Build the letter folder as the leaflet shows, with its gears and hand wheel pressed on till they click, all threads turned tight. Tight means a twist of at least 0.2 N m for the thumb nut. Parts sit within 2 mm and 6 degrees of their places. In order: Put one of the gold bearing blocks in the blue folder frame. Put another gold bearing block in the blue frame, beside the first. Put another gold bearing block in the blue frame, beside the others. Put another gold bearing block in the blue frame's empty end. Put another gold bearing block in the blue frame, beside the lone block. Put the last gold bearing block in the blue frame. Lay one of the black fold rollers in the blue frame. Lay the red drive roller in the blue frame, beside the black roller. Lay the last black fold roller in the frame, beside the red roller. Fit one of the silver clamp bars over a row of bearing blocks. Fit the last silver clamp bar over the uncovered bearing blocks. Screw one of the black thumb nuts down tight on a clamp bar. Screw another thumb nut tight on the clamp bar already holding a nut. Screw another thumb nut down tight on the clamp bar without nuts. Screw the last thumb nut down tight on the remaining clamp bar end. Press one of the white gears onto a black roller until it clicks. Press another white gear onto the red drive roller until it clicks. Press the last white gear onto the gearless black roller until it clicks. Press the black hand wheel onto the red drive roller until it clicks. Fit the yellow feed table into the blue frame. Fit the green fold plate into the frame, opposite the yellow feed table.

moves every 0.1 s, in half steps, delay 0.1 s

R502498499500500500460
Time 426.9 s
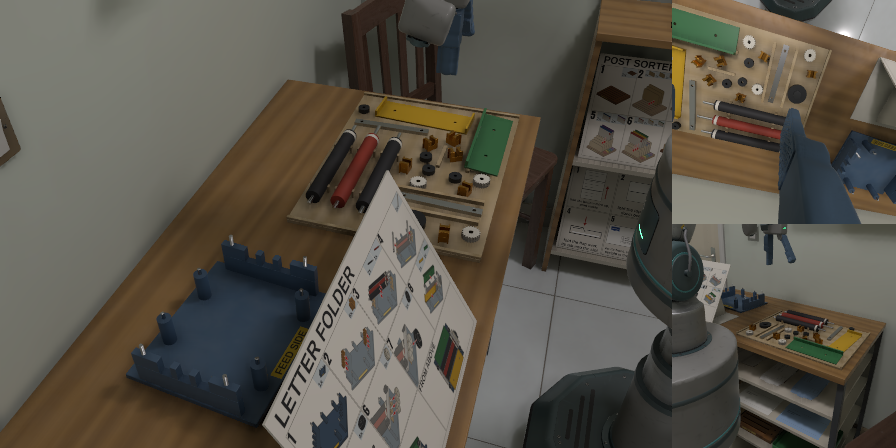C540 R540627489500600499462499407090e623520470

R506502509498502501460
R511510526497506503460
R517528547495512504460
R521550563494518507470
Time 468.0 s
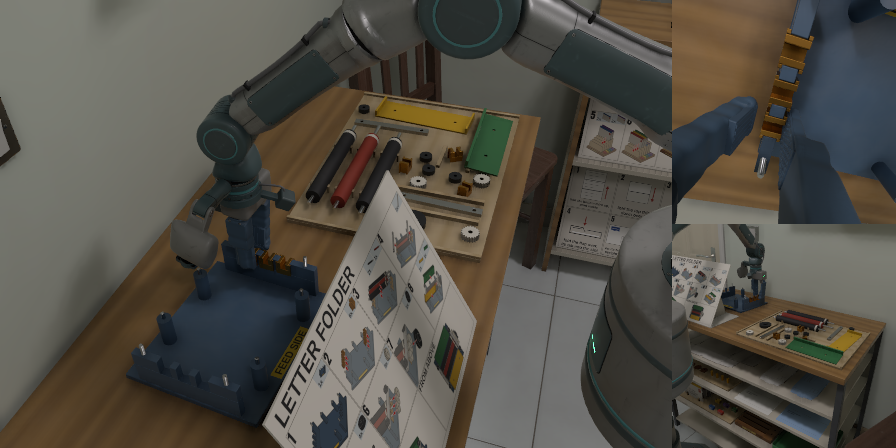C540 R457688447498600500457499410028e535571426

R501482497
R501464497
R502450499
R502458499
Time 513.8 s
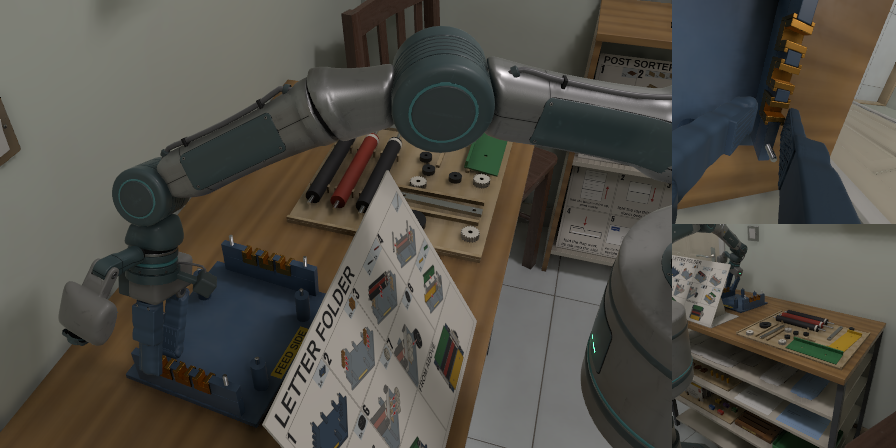C540 R429685392488592464461462416027e525589409

R503488501
R502480499
R502462499
R502448499
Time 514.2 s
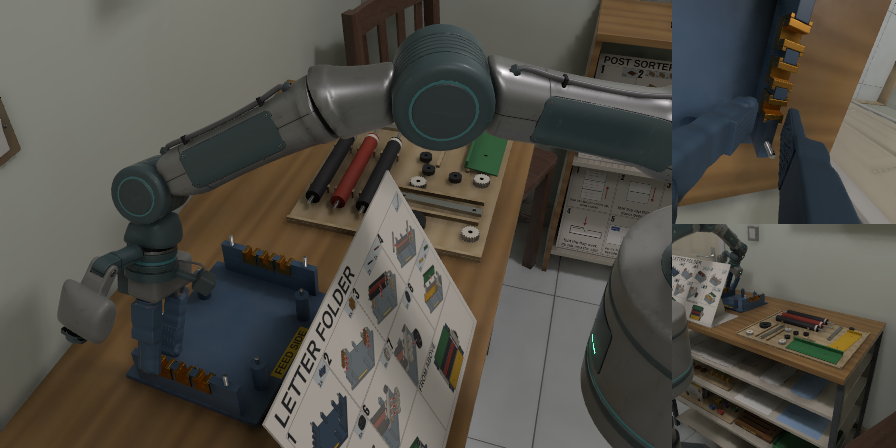C540 R429683392487592464461462416027e526587408

R504458500
hold
hold
hold
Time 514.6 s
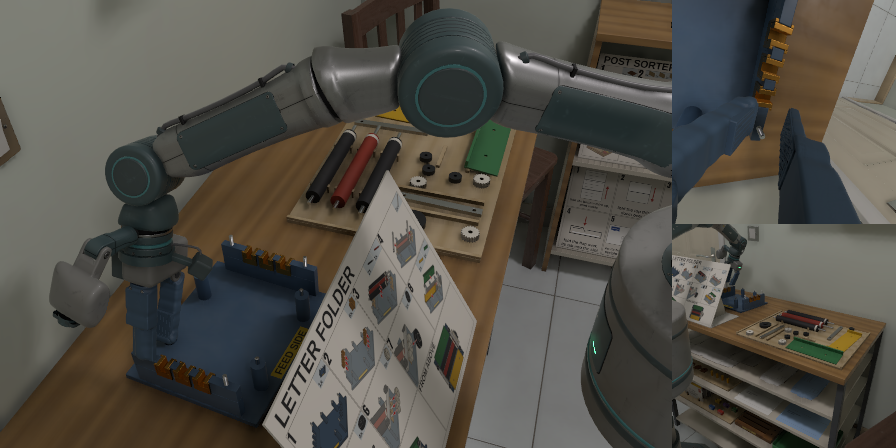C540 R429677392487592464461462416027e527584408

hold
R514484517499504498508
R527474535501510497500
R545472567502522496500
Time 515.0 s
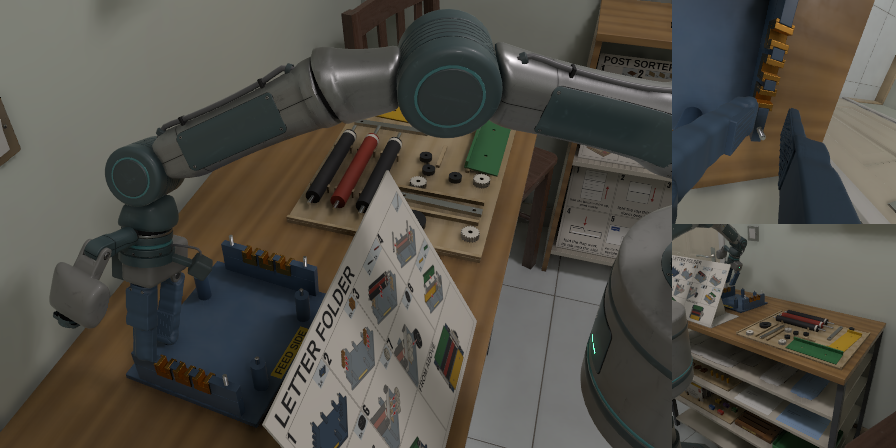C540 R430676392488592464460462417029e527583409

R560484588503530493500
R571492604504534492500
R575496611506536491500
R577496613507536489500
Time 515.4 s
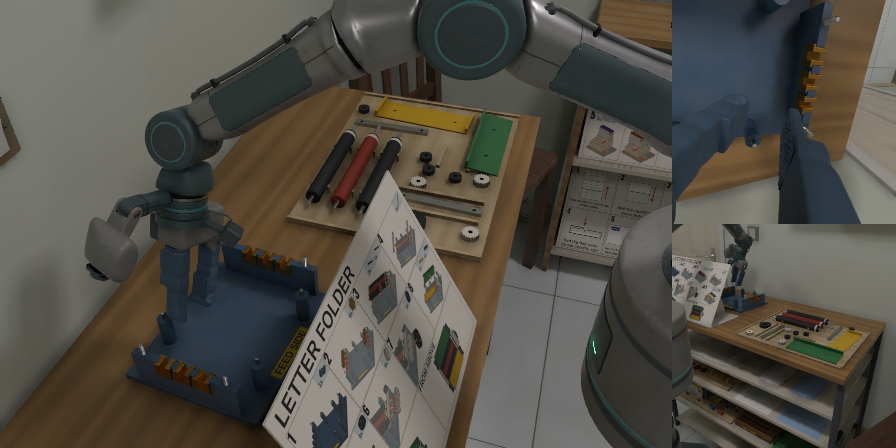C540 R440673409485593468444465425035e534569416

R577498612506536489500
R575498613507536490500
R575498613508536491500
R577498612506536492500
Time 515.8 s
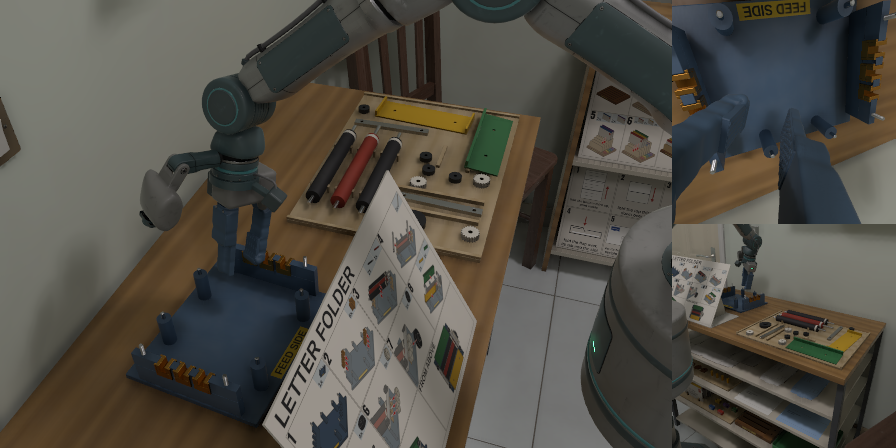C540 R455673431484596475424472441035e542559425

R576498612505536492500
R575498612506536494500
R573496612507534494500
R574498611507534494500
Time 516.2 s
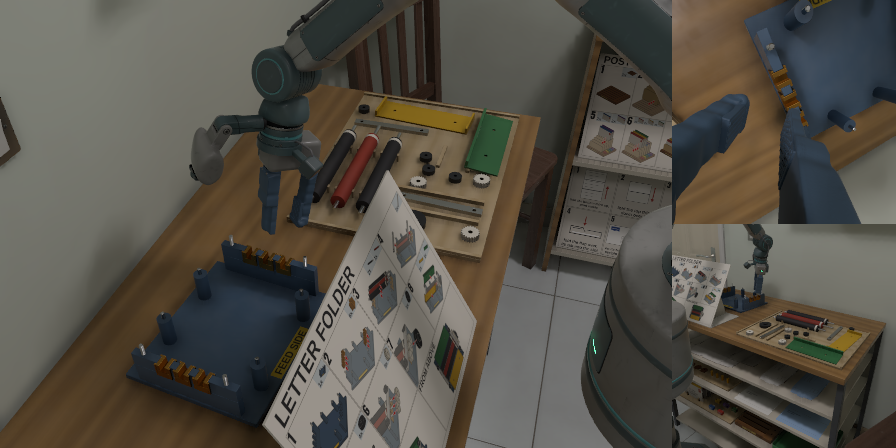C540 R471674457483597483409478464035e552551437

R575498611506534496500
R576498611505534495500
R575498611505532497500
R573498609505532497500
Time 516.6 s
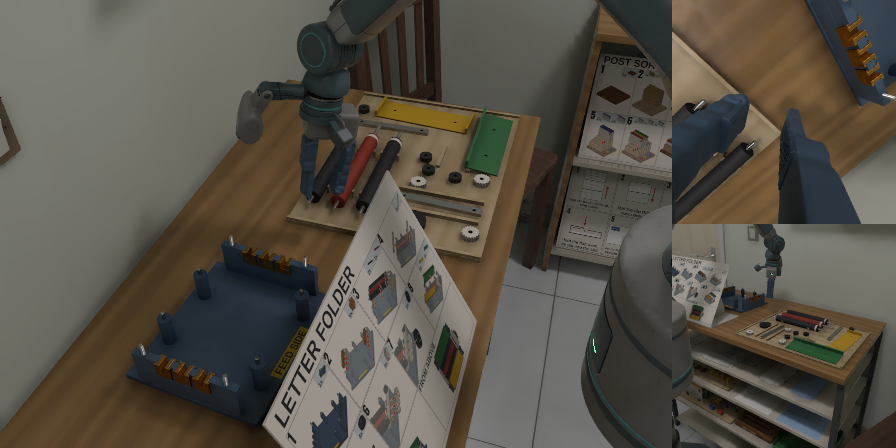C540 R486674480483598490403481486035e559549446

R573498611506532497500
R572498610506532498500
R573500608506532498500
R566514595506532498500
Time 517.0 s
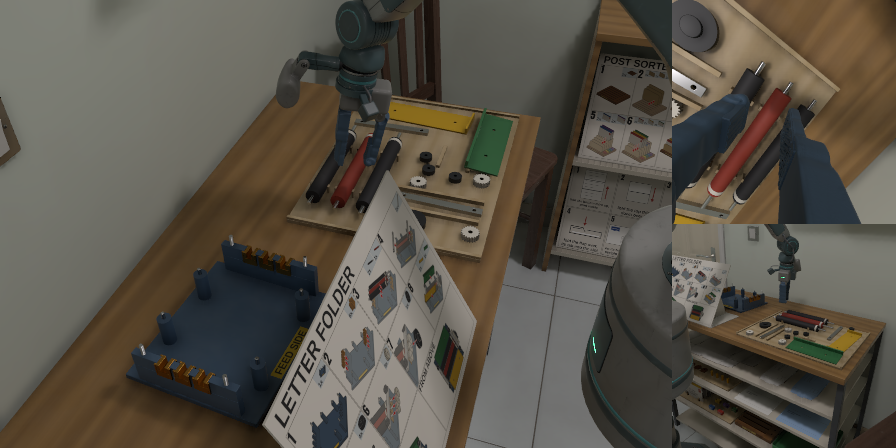C540 R499674500483598496402483505035e565549453

R553530577506532497500
R537552552506528499500
R520560532506524500500
R510558514504516501500
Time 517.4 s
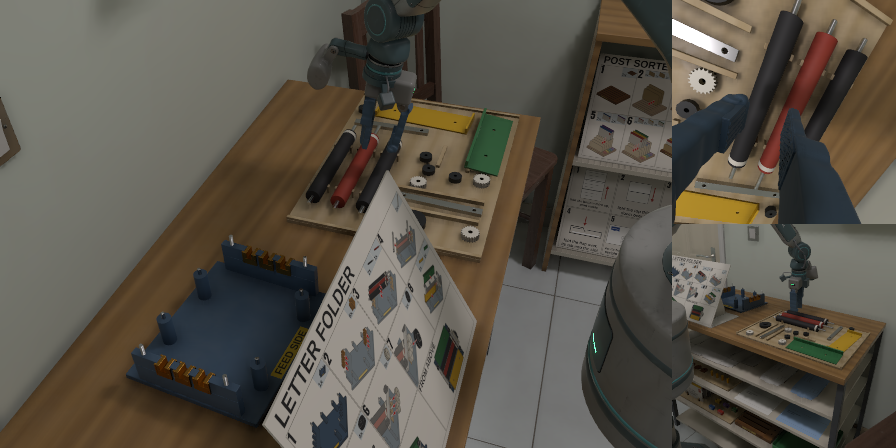C540 R511682517483599503405483528035e569555463

R506544504503512501500
R504524499
R501508497502502499500
hold
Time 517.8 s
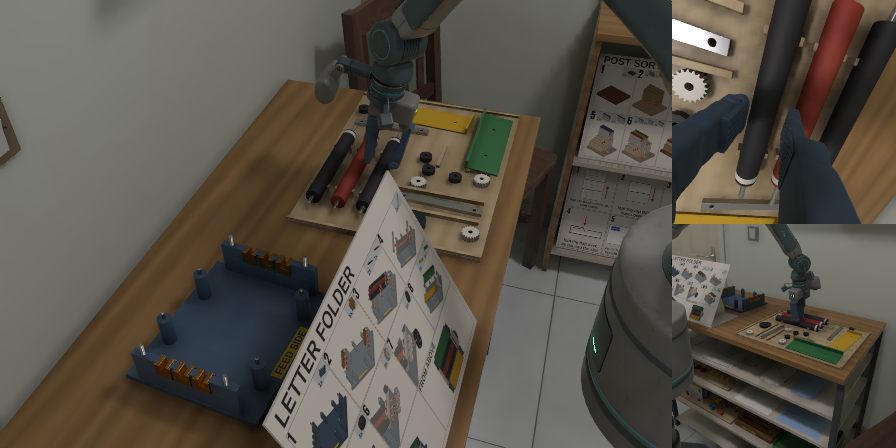C540 R512690519483598505408482535035e567558465

hold
R501496497
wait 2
R500498494
hold
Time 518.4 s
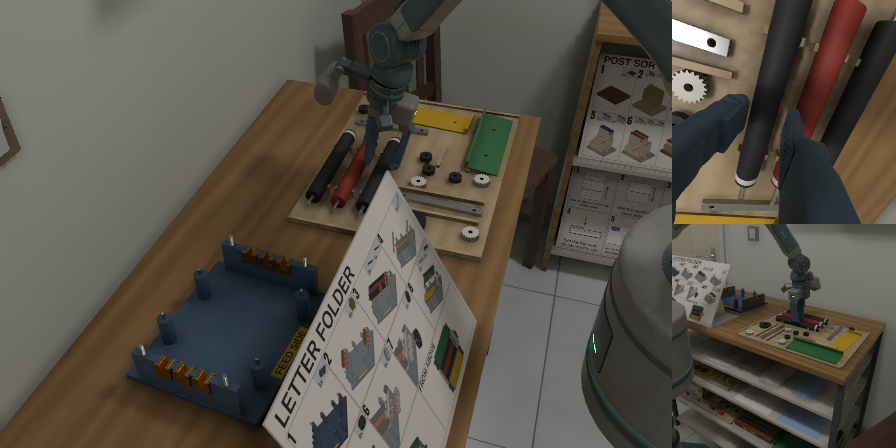C540 R511690519484599506408483535035e567558465

hold
R501496497
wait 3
R503500497
R503512497
R503524497
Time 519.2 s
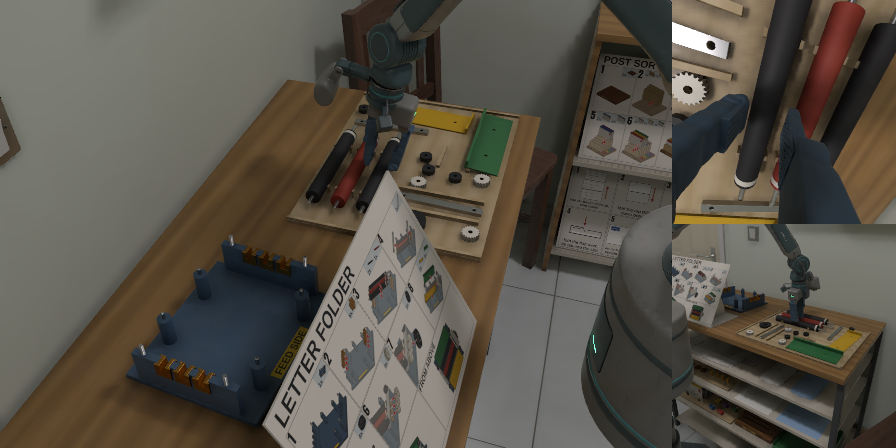C540 R511690518484599506408483534035e567559465

R502530499
R501526497
R501514497
R501502497
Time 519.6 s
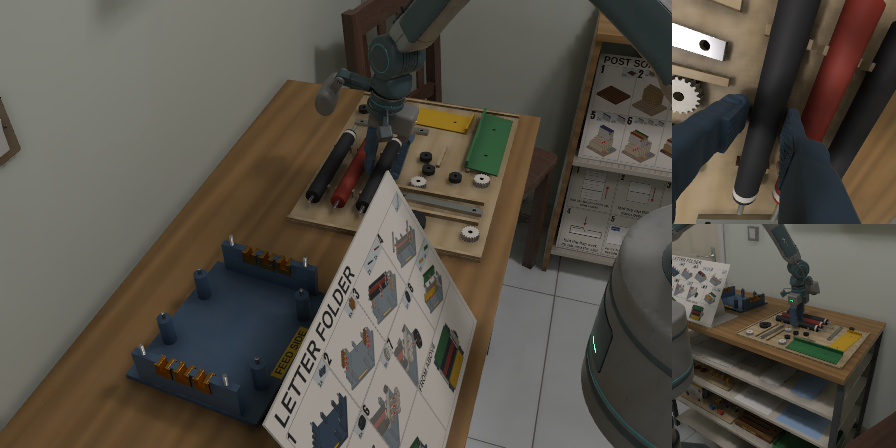C540 R512696518484599505408483535035e565562466

hold
hold
hold
R501498497500500500483
hold
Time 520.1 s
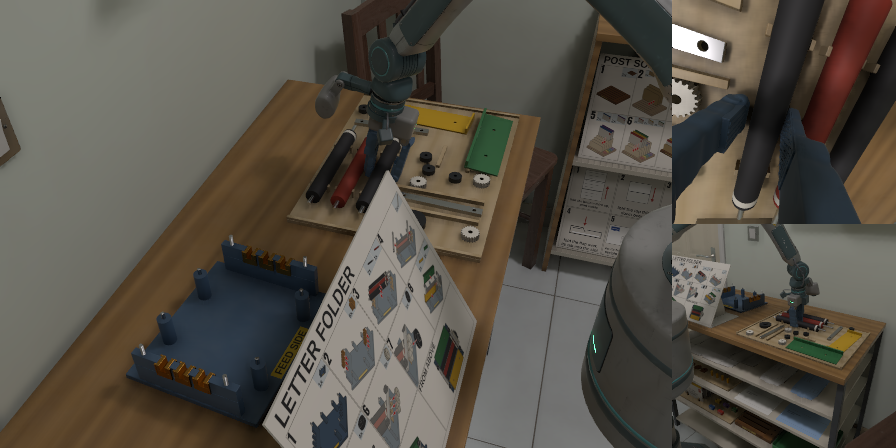C540 R512697518484599506408483535035e565562466

hold
R499496498
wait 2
R499484498
R499464498
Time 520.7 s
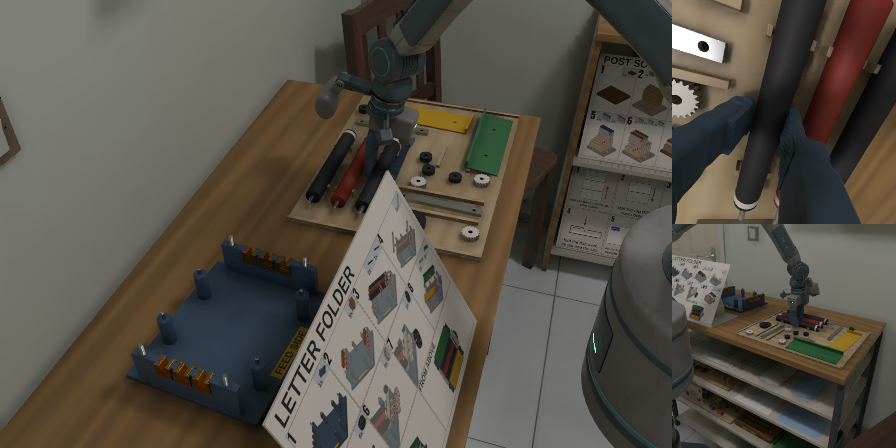C540 R512697518484599505408483535029e565563466

R500438500503500501500
R501418497
R494408485502502504500
R474404463501502508500
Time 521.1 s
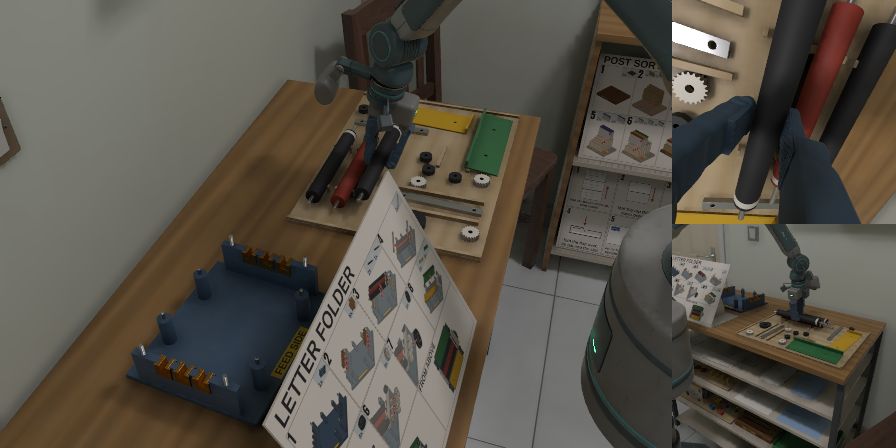C540 R512687518483598506408482534029e568556463

R454422433502502510500
R433454407504502509500
R423484392503502507500
R421494389502502508500
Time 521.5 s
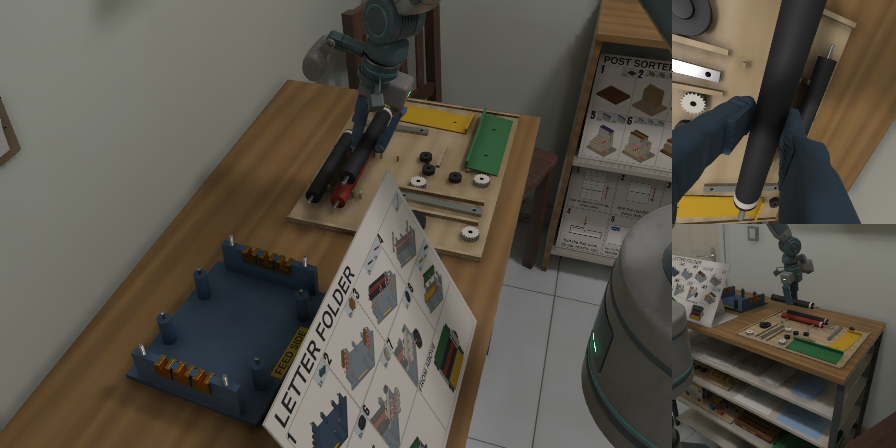C540 R503672507477597509410476536029e569545453

R422496389502502510500
R423494388503502512500
R422494387503500510500
R421494387501500511500
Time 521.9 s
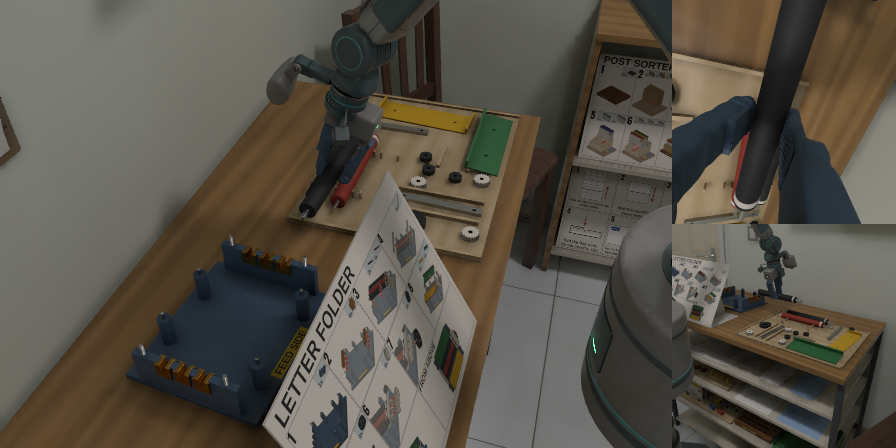C540 R485672482471595512412469537029e560543437

R421496388501502511500
R420496388502502513500
R421494388502502512500
R422494388502500512500
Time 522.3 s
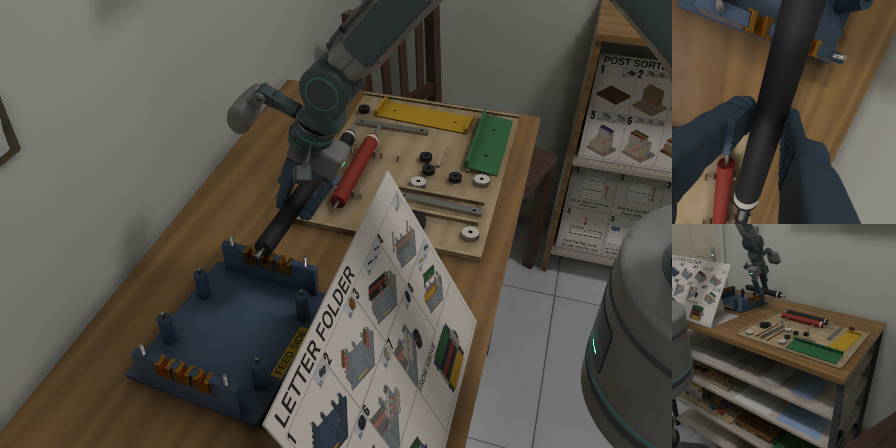C540 R468672459465592514415462537029e553544425

R421494388502502512500
R420494389502502512500
R425496395502502512500
R433500404502502511500
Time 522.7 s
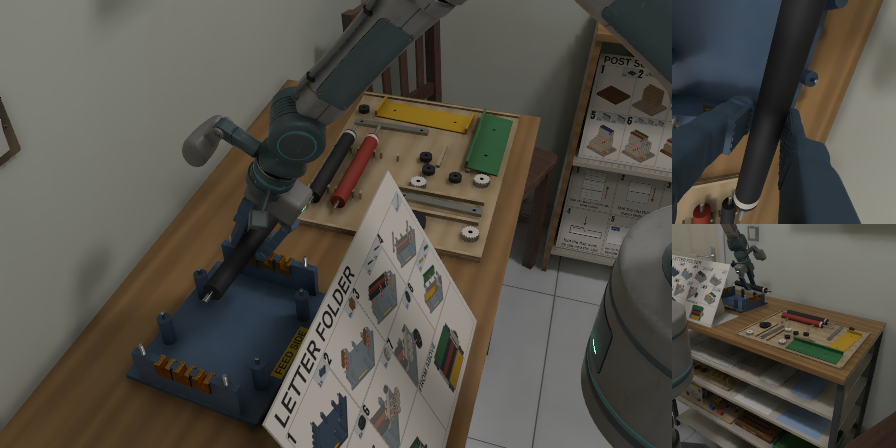C540 R454672440459590516419456538029e548547416

R450508423502500508500
R467516448501500506500
R484516473
hold
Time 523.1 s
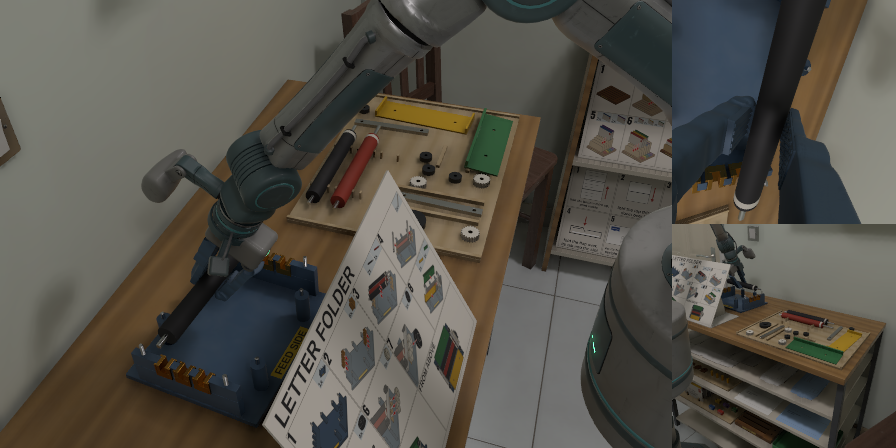C540 R442675423454587519422450538029e542554406

hold
hold
hold
hold
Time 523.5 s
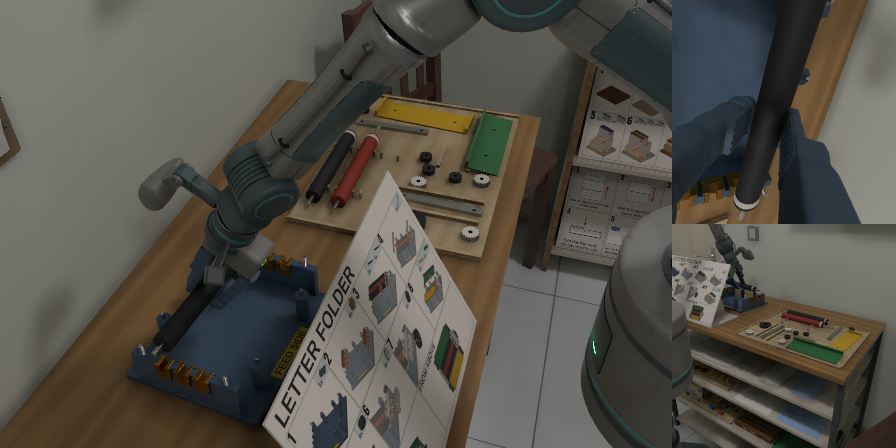C540 R442675423453587518422450538029e542554406

R505498504
hold
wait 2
R505502504
R506510506500502500500
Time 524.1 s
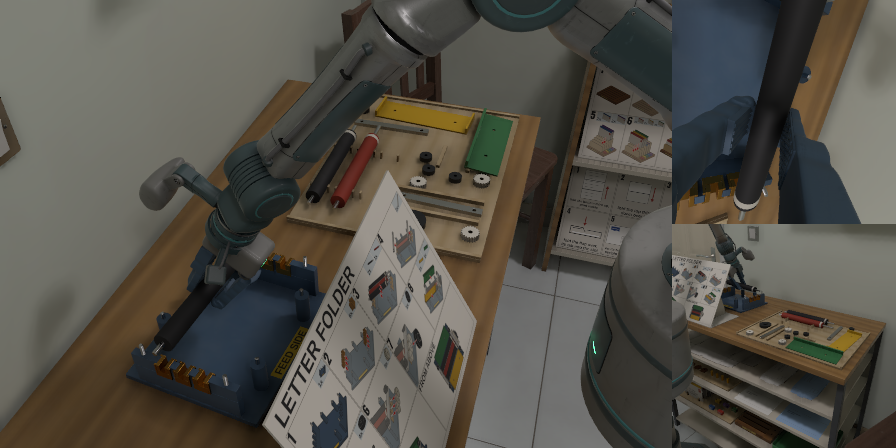C540 R442676423453587518422450538029e541554406

R506514506
R504512502
R505510501
R507508503
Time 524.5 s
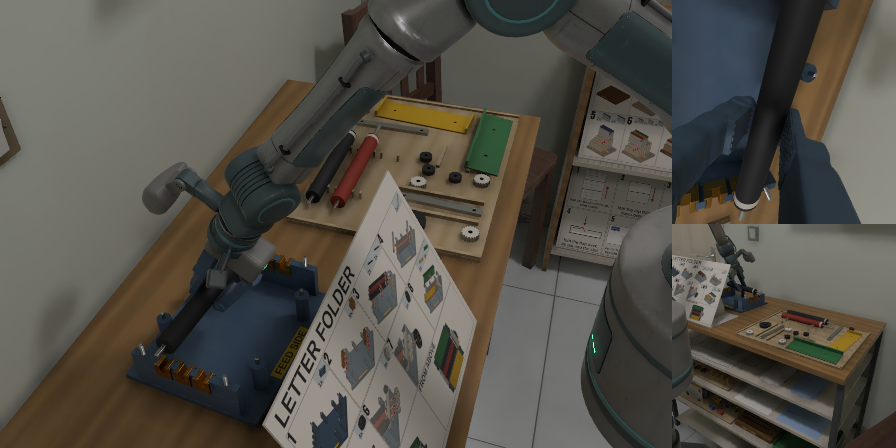C540 R442679424454587519422450538029e540556407

R508508505
R508508505500498500500
R505512501502498499500
R504514500504498500500
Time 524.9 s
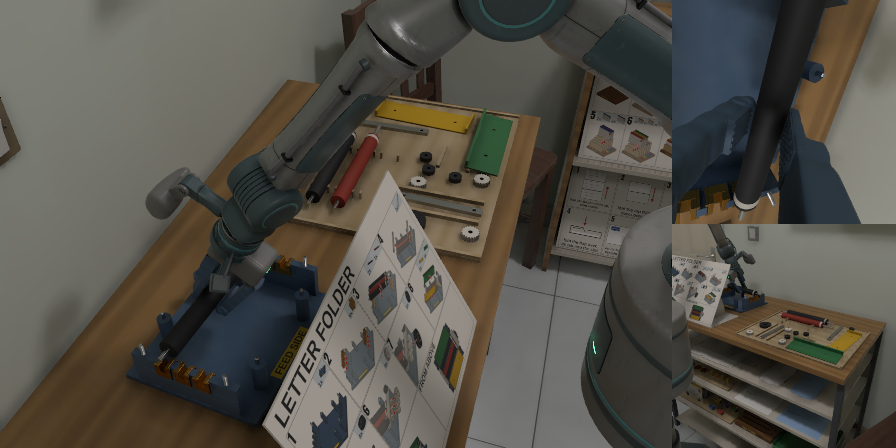C540 R443681425454587518422450538029e539557407

R502510499504502500500
R500504500503504498500
R502504499
R503504498500500500500
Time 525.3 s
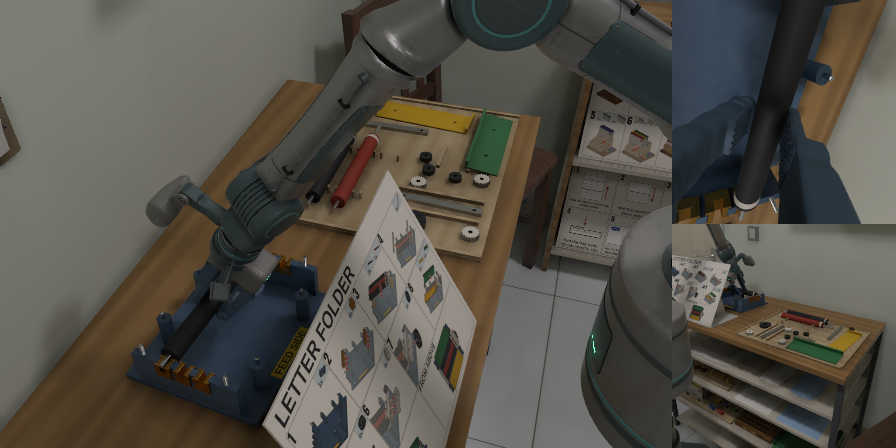C540 R442684425455587521422450537029e538559406

R504504500
R506502501
hold
hold
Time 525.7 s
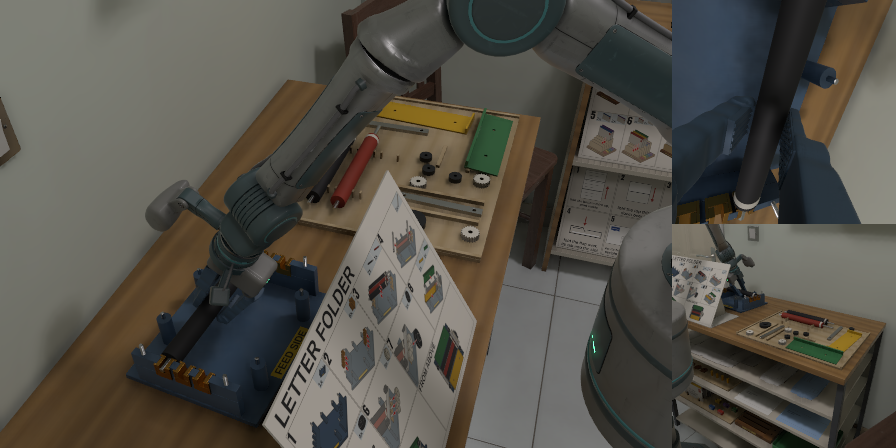C540 R442685424455587521422450537029e537560406

hold
R504498500500500500510
hold
hold
hold
